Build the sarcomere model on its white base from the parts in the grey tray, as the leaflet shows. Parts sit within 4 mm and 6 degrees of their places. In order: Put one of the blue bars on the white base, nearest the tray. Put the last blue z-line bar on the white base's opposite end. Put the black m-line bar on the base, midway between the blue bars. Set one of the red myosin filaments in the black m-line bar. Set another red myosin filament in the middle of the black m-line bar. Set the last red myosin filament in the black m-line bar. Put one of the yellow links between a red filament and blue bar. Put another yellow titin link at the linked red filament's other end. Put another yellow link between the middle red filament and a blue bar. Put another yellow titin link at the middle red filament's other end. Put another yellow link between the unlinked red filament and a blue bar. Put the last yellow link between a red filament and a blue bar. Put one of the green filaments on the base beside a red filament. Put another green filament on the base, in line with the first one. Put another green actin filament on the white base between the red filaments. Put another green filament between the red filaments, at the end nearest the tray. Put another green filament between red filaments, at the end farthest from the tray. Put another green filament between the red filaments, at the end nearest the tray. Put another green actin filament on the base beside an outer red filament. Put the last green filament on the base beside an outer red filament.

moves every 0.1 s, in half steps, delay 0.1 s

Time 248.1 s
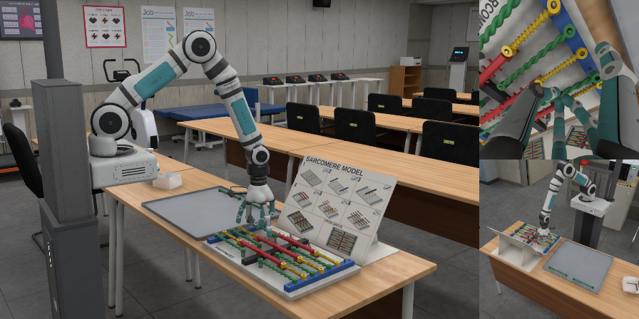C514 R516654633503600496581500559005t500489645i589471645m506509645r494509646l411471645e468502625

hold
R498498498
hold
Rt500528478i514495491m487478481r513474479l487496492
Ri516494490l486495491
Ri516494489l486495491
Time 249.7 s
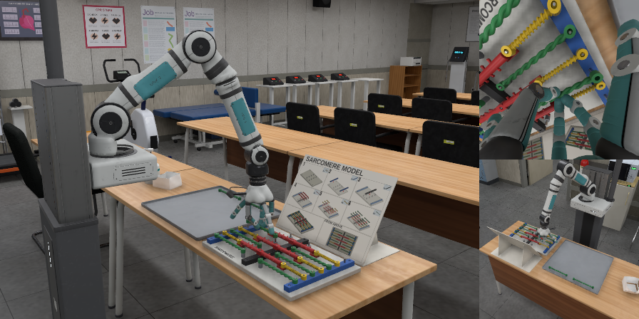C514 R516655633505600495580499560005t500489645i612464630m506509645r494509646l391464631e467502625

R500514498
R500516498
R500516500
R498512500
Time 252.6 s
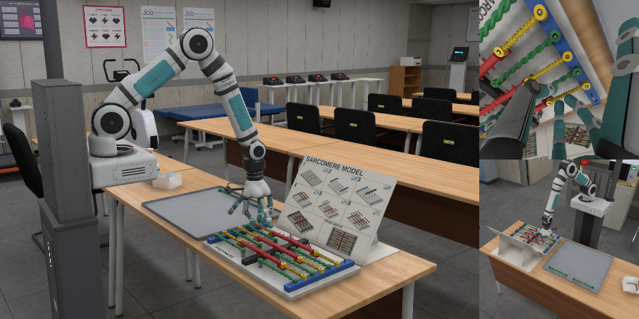C514 R514651641506600494579499561019t500482646i613463629m510514646r490514646l387463629e465500629

R478494603504502502500
R478498605504502502500
R478500603504500504500
R478498603
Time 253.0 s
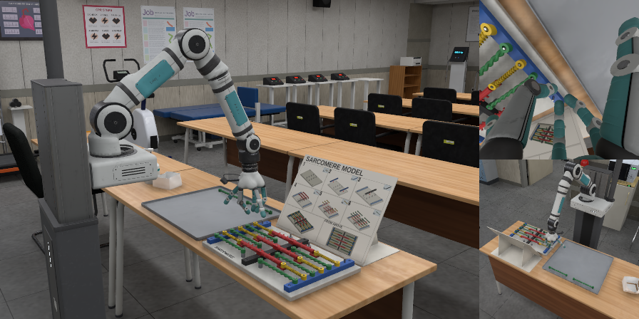C514 R509650663504600496580499561019t500482646i613463629m510514646r490514646l387463629e461500640

R478498603502500502500
R478498603504500502500
R478500603504500504500
R480498602
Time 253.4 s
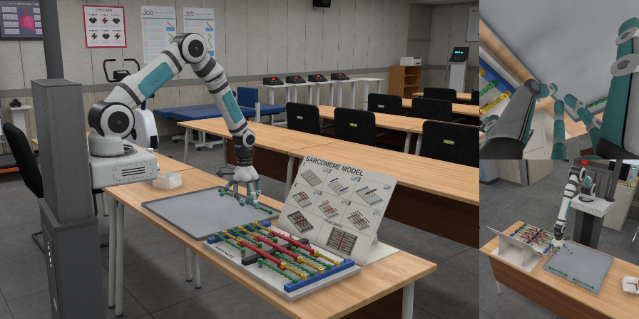C514 R504650686503600498579499561019t500482646i613463629m510514646r490514646l387463629e457503651

R480498602504502502500
R478498603504502502500
R477498601504500502500
R478498603504500502500
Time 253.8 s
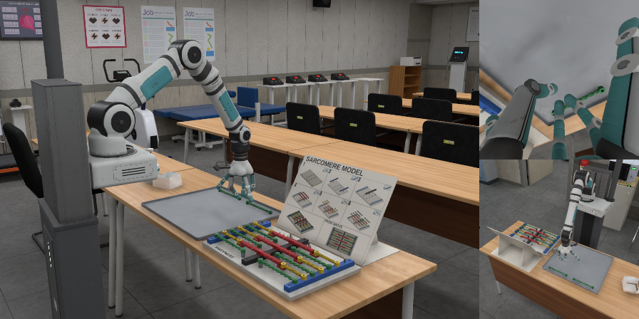C514 R499650708501600499580500560019t500482646i613463629m510514646r490514646l387463629e453508661

R478498603504500504500
R480498602
R479498600504500502500
R477498601504500502500
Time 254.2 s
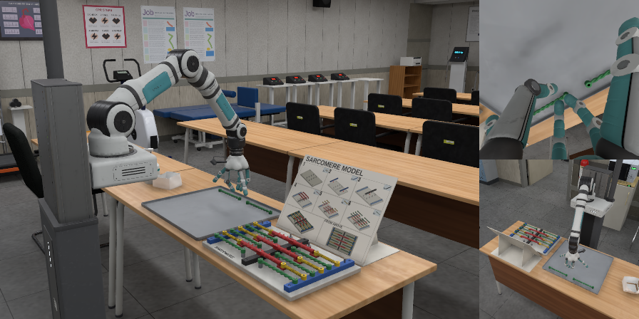C514 R495650731499600501580500560019t500482646i613463629m510514646r490514646l387463629e449516671

R477502601504500502500
R479510598504500502500
R482524584504500502500
R486534568
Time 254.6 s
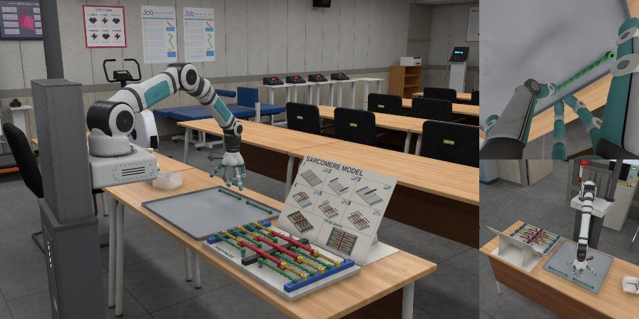C514 R490652752498600503580500560019t500482646i613463629m510514646r490514646l387463629e446528679

R492540541
R496536518
R498522504
hold
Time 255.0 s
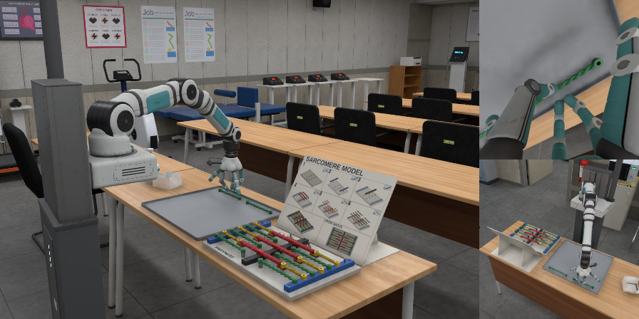C514 R488661761497600503580500560019t500482646i613463629m510514646r490514646l387463629e445542684

hold
hold
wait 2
R502496496
hold
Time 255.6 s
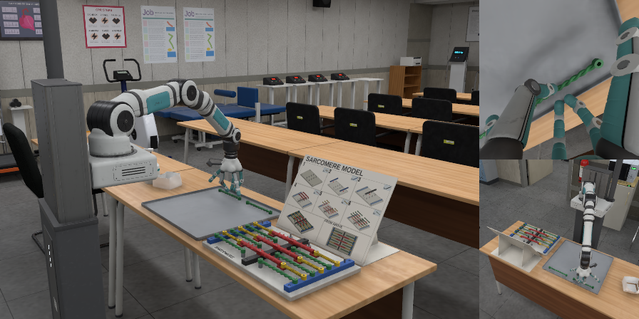C514 R488661761498600504580500560019t500482646i613463629m510514646r490514646l387463629e445543684

hold
hold
R500510496502500502500
R502522496
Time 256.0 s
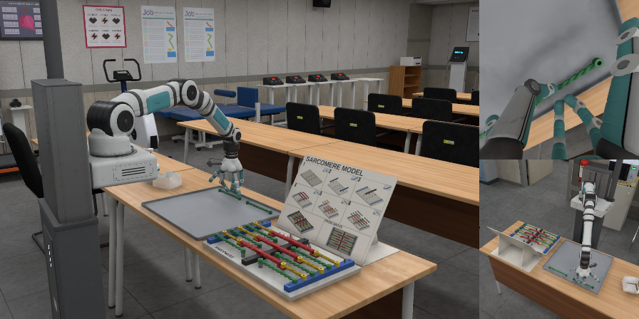C514 R488661761497600504580500560019t500482646i613463629m510514646r490514646l387463629e445543684

R502526496
R500518496
R498510496
hold
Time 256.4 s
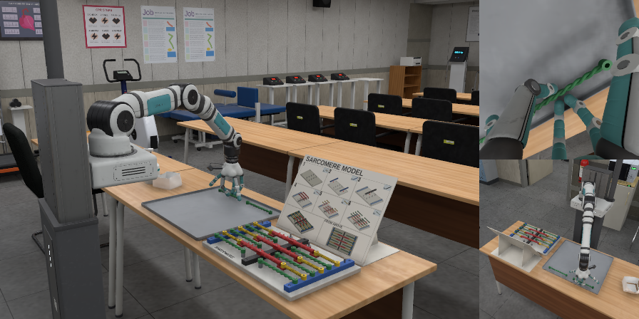C514 R488666760497600504580500560019t500482646i613463629m510514646r490514646l387463629e446547684

hold
Rt500501500m500499500r500499500
R500496498t500504500m498497500r502497500
hold
Rt500504500m497496500r503497500
Rt500504500m497496500r503496500
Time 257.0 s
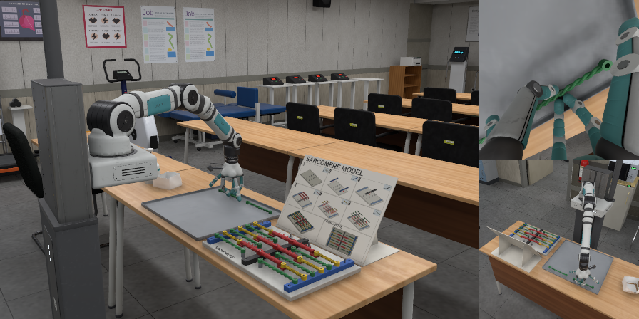C514 R488666760497600505580500560013t500486646i613463629m509512646r491512646l387463629e446547684

Rt500504500
Rt500511493i498501502m494492494r506492494l502501501
Rt500522483i495502504m488483485r512483485l504502504
Rt500525480i494502505m486480482r514481483l506502505
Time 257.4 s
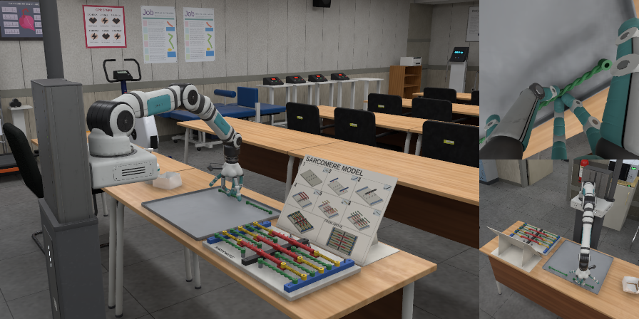C514 R488666760497600505580500560008t500488646i612464630m507510646r493510646l389464630e446547684

Rt500523482i494502505m488482484r512483485l506502505
R500494498t500527478i494502505m486479481r514480482l506502505
R500484498t500528477i494502505m485478480r514478481l506502505
R500468496i494502504l506502504
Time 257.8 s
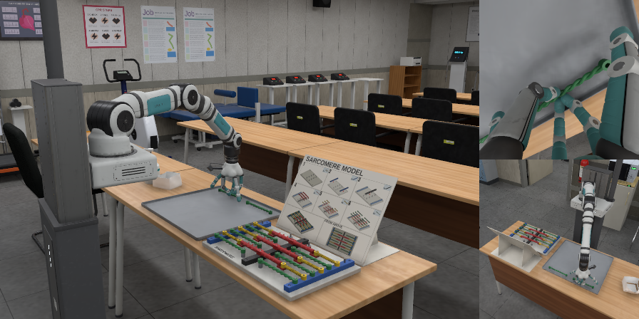C514 R488666760497600505580500560006t500489645i605466636m506509645r494509645l395466636e446547684

R501446488t500528477i494502504l506502504
R504434474i493502504l506502504
R513434447i493502504m485477479r514478480l507502504
R520448418i493502504l507502504
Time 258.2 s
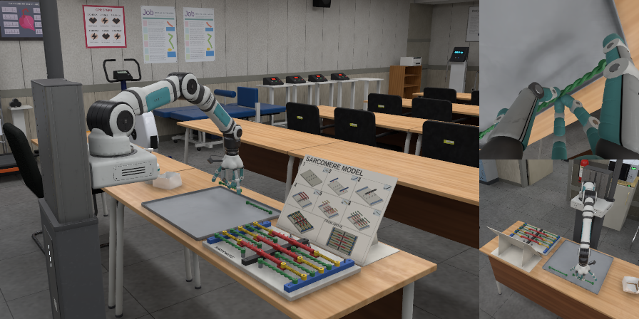C514 R489655757497600505580500560005t500489645i598468640m506509645r494509645l402468641e446537683

R525468399i494502503
R526486393i495502503l504501502
R530496391
R532498390
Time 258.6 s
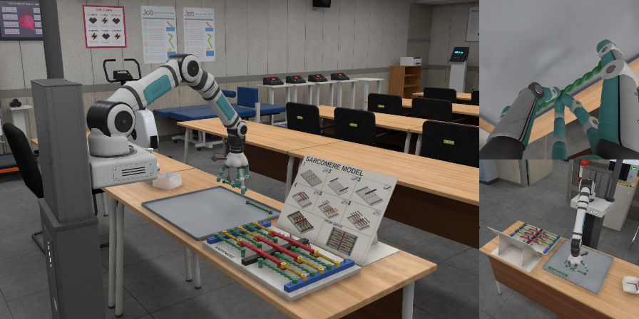C514 R495649736497600505580500560005t500489645i591471644m506509645r494509645l408470644e449520674

R532498390l503501501
R532498392498502500500
R534498392
R536498392
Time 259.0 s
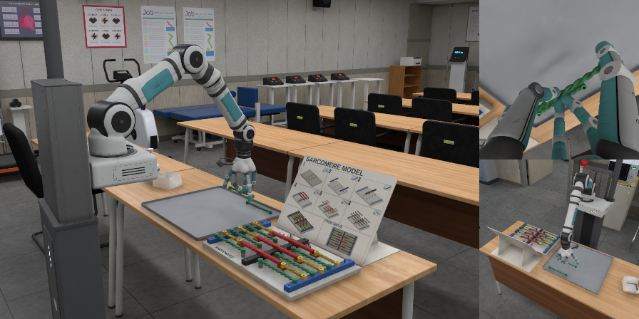C514 R502650713497600505580500559005t500489645i590471645m506509645r494509645l411471645e454512663

R538498394
R538498394
R538498394
R540498396
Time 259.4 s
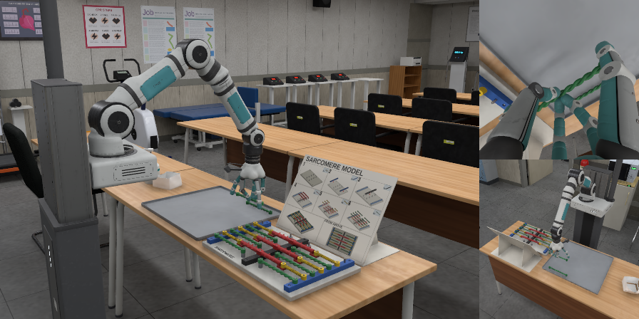C514 R511650691497600505581500559005t500489645i590471645m506509645r494509645l412471645e460508653

R544498397
R544498395
R544498395
R546498397m486476479r513478481
